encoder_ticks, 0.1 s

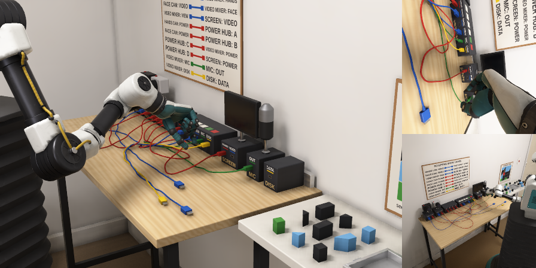R joints -5 25 115 -9 -72 -1, 414 -431 112, 1 -56 -83, 100 1 1, 19, tips 16 23 124, 16 71 125, 6 44 74, -10 41 66, -22 39 60. Torso joints 415. Base. Camera -800 -1184 600, 82 48 -31, 50 -87 -3
1989,2337,3353,1947,1228,2040,19,16,23,124,16,71,125,6,44,74,-10,41,66,-22,39,60,415,0,0,2048

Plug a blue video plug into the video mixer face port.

2015,2252,3318,1794,1147,2130,19,16,23,124,15,70,125,6,44,74,-10,41,66,-22,39,60,415,0,0,2048
